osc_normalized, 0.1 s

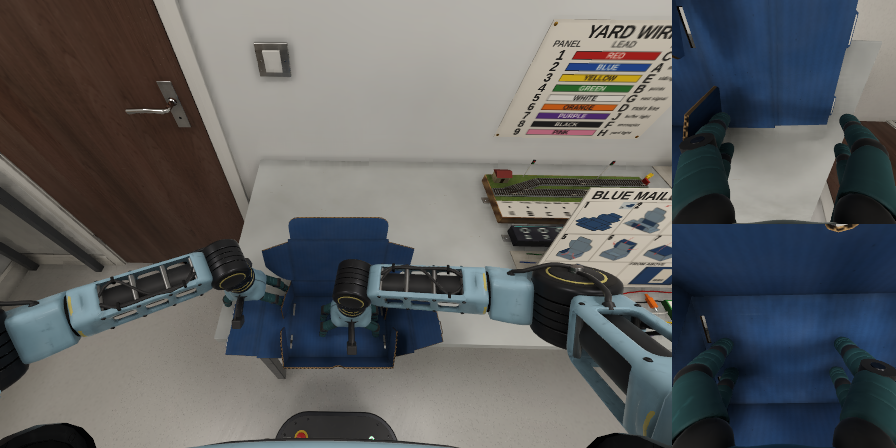R 346 -25 815, 0 0 -100, -1 100 0, 105, tips 18 -61 131, 19 60 131, -19 60 131, -19 -61 131. L 406 196 839, 16 0 -99, -2 100 0, 112, tips 18 66 131, 19 -65 132, -19 -66 131, -19 67 131. Base. Head 1 53. Camera 125 3 1505, 60 1 -80, 2 -100 0

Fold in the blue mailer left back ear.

[0.000, 0.000, 0.000, 0.000, 0.000, 0.000, -0.60, 0.000, 0.000, 0.000, 0.000, 0.000, 0.000, 0.000, 0.000, 0.000, 0.000, 0.000, 0.000, 0.019, -0.087, -0.017, 0.002, -0.010, 0.002, -1.00, 0.000, 0.000, 0.000, 0.000, 0.000, 0.000, 0.000, 0.000, 0.000, 0.000, 0.000, 0.000, 0.000, 0.000, 0.000, 0.000, 0.000]
